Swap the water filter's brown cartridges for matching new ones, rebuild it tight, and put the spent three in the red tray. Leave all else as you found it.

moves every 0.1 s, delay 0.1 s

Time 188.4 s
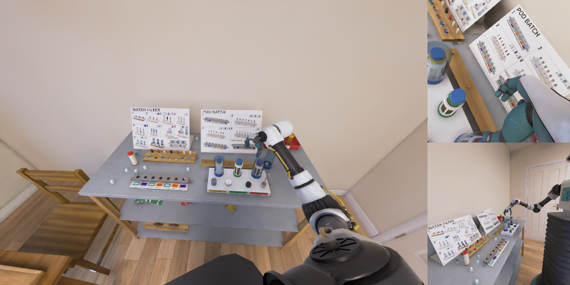C540 R548632389500600500452500588063t515507624i524586626m506586626r490540565l479539559e579614297 E478540

R464503484
R480503491
R492501496
hold
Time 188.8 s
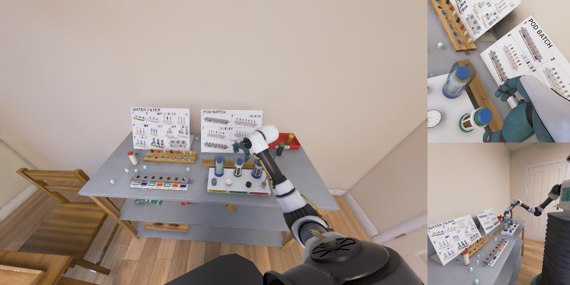C540 R537633384500600500452500588063t515507624i524586626m506586626r490540566l479539559e571620295 E478540

R500498499
hold
R499504499t500510500i500490500m500495500
R499515499
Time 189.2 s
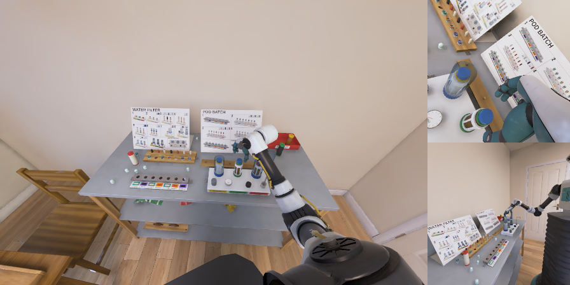C540 R536633384500600500452500588063t515508624i524585626m506586626r490540566l479539559e570620295 E478540

R500522499t500504500i500495500m500495500
R500519499t500503500i500498500m500494500
R500512499t500499500i500499500m500499500
Rt501509499i499494499m500496499r500500499l500500499
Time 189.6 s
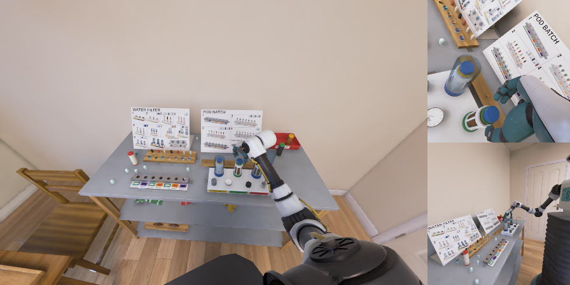C540 R537641384500600499452501588047t515516625i524577626m506578626r490540566l479539559e570622292 E478540

Rt500502500i500499500r500500501l500500501
Rt501511498i499495499m500493498r500500499l500500499
Rt500498500i500502500m500499500r500500501l500500501
Rt500503500i500496500m500496501
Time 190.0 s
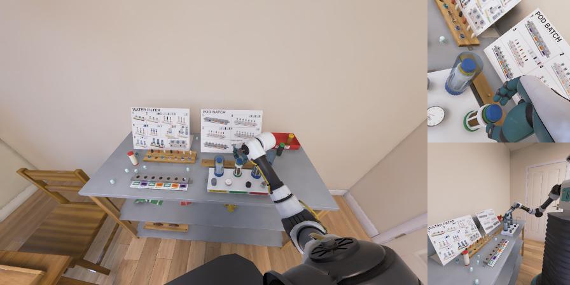C540 R537642384500600500452500588035t515523624i523572625m506574624r490540565l479539559e570622292 E478540

Rt499501501m500497501
Rm500496500
Rt500504500i500496500m500495500
R499498499500501500500t500505500i500496500m500495500
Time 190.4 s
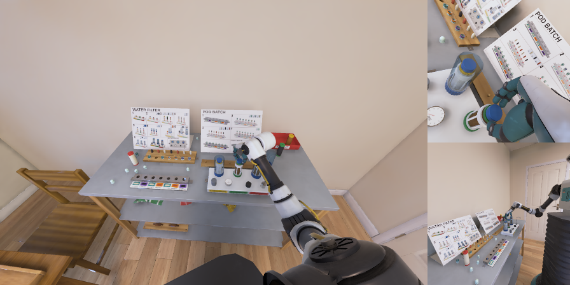C540 R537642384500600500452500588031t515524624i523570625m506570625r490540566l479539560e570622292 E478540

Ri500496500m500495500
R499499499500500500500t500499500i500501500m500495500
Rt500503499i500499499m500499499
Rt501508498i500497499m500498499r500500498l500501498
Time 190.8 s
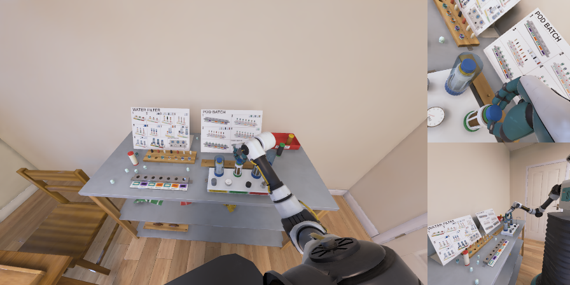C540 R537642384500600499452501588026t515526624i524567625m506566625r490540566l479539560e570622292 E478540

R499498499t501507499i500498500m500500499r500500497l501500497
Rt500504499l501500497
Rt500504499m500498499r500500497l501500497
Ri499497499r500500497
Rt500505499m500497499l500501498
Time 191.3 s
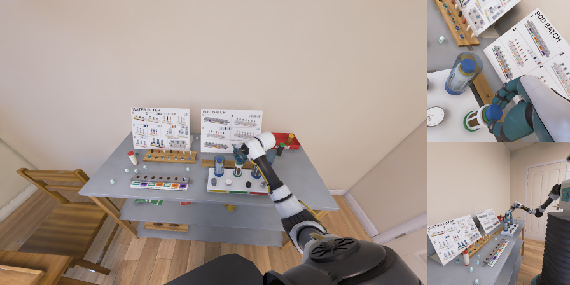C540 R537642384500600499452501588025t515527624i524567625m506567625r490540562l479539556e569622292 E478540

Rr500501498
Rl500501499
R499493499
R499483499r499501499
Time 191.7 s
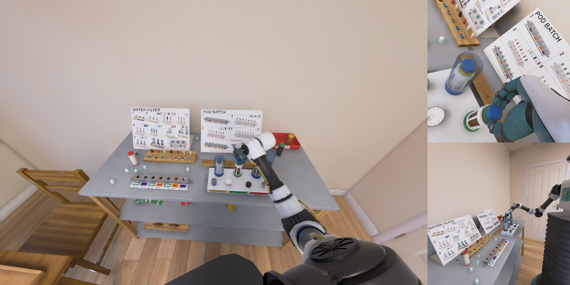C540 R537642384500600499452501588025t515527624i523567625m506566625r490541560l479540554e569622292 E478540

R504472499501499500500t501506499i500497500l500500499
R512467498500497500500r500501499
R526472498500493500500
R541484497500489500500i500496499r500500499
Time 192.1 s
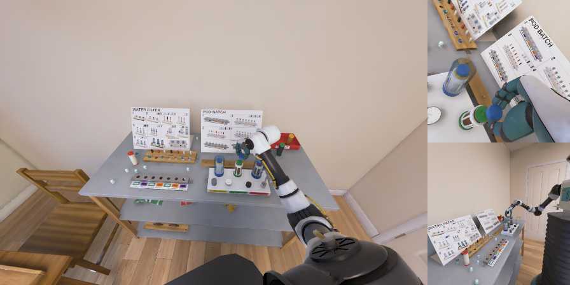C540 R542631384500600500449500586025t515527624i524567626m506566625r490542559l478540553e579615295 E478540

R552496496500487500500t500506499l500501499
R557501495500486500500r500500499
R557502495500486501500m500497499
R557502495500486501500
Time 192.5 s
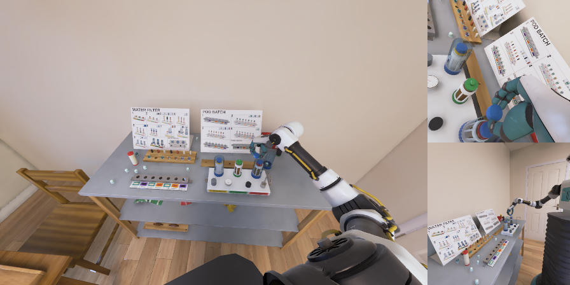C540 R563631383500600500433500575024t515527624i524567625m506566625r490542558l478541552e604593290 E478540

R556504495500486500500
R556508496500486500500
R551517496500487500500
R545528497500488500500
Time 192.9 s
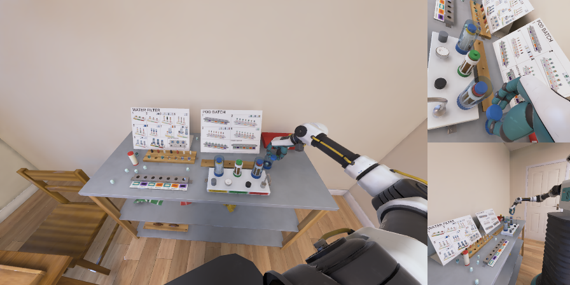C540 R585635382500600500421500561024t515527624i524566625m506566625r490542558l478541552e611579290 E478540

R535541496500490500500
R522550497500493500500
R511554497
R503556498
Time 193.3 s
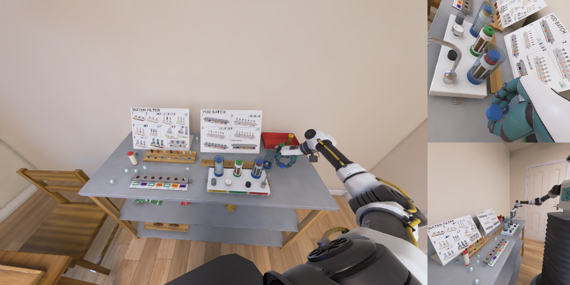C540 R596654381499600500415499553024t515527624i524566625m506566625r490542558l478541552e602592293 E478540

R499552498
R497545499
R498534499
R499524499t502507499i499496499r500500499
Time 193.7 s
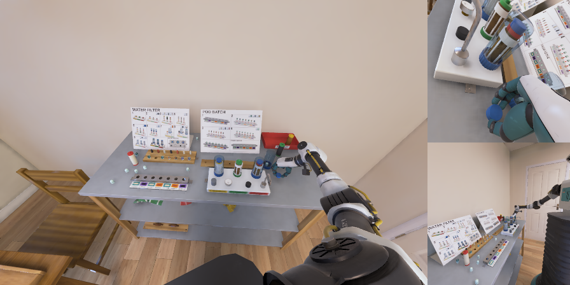C540 R596673381499600500415500553024t515527624i524566625m506566625r490542558l478541552e591601299 E478540

R499513498
R499505498
hold
hold
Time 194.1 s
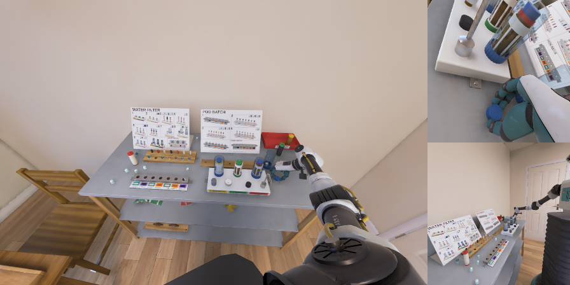C540 R596677381500600500415500553024t516527625i524567625m506566625r490542557l478541552e588602302 E478540

R499498498500499500500
hold
hold
Rt500505499i499497499m500498500
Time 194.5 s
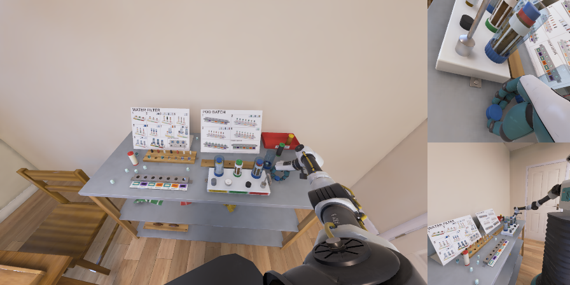C540 R596677381500600500415500552025t516527625i524567625m506566625r490542557l478541552e587601303 E478540

R498497498t500502500i500499500m500499500
R498497498500499500500t500499500i500501500m500501500
R499495498t500497500i500503500m500503500
R499481498500500500500t500495500i500505500m500505500
R499465498t500489500i500511500m500511500r500499504l500500502
R499449498501501500500t500491500i500508500m500508500l501497503
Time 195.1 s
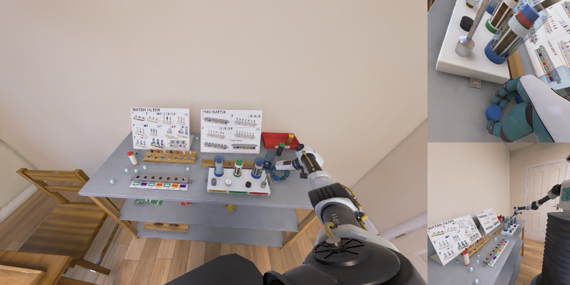C540 R596673381500600500414500552033t516523625i524571625m506570625r490542557l478541552e592600299 E478540

R498443497m500505500l501498504
R497441498500501500500t500499500r500500502l500499502
R493441499r500500502l500500502
R483446500l500500502
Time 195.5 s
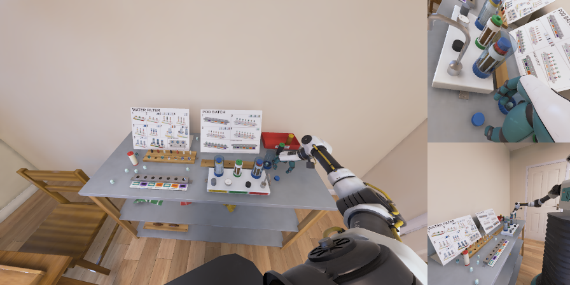C540 R596652381500600500415500553047t515516625i524578625m506577625r490541562l478539556e604590293 E478540

R473450501r500500502
R460460501r500500502l500500502
R452470502
R446483502r500500502
